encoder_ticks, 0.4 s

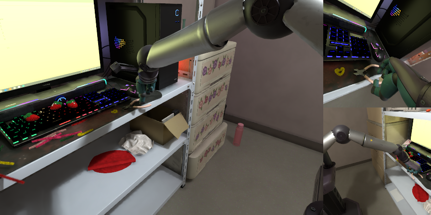R joints -86 66 -7 48 -30 34 59, 214 746 31, 3 8 -100, 68 73 8, 8, tips 18 30 107, 18 64 108, 6 43 74, -10 40 66, -22 39 59. Torso joints 618. Camera -321 243 374, 71 54 -45, 61 -79 2
1072,2803,1965,2597,1703,2438,2723,8,18,30,107,18,64,108,6,43,74,-10,40,66,-22,39,59,618

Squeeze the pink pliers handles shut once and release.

1033,2809,1926,2561,1630,2510,2613,9,18,30,107,18,64,108,6,43,73,-10,40,66,-22,39,59,618
